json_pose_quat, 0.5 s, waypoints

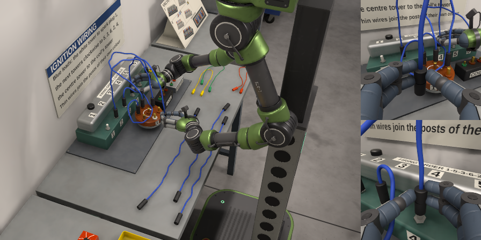R 610 -95 128, 87 45 -18, 48 -87 11, 10, tips 0 -14 144, 12 14 146, -12 13 146. L 375 76 168, 93 -32 -17, -34 -93 -14, 10, tips 0 14 144, 12 -13 146, -12 -14 145. Base. Camera -192 1327 1420, 27 -68 -68, -93 -37 0
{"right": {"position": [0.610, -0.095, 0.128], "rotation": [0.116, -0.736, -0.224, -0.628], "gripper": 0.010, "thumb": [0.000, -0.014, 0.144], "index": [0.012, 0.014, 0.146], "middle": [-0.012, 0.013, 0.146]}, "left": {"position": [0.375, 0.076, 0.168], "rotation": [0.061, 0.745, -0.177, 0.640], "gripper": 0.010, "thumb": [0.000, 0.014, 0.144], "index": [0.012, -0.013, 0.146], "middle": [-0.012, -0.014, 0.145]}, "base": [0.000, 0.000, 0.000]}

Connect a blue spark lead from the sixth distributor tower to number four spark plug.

{"right": {"position": [0.609, -0.095, 0.107], "rotation": [0.116, -0.734, -0.223, -0.631], "gripper": 0.000, "thumb": [0.000, 0.009, 0.132], "index": [0.012, -0.005, 0.137], "middle": [-0.012, -0.008, 0.137]}, "left": {"position": [0.374, 0.076, 0.168], "rotation": [0.061, 0.744, -0.177, 0.641], "gripper": 0.000, "thumb": [0.000, -0.002, 0.137], "index": [0.012, 0.004, 0.137], "middle": [-0.012, 0.002, 0.139]}, "base": [0.000, 0.000, 0.001]}
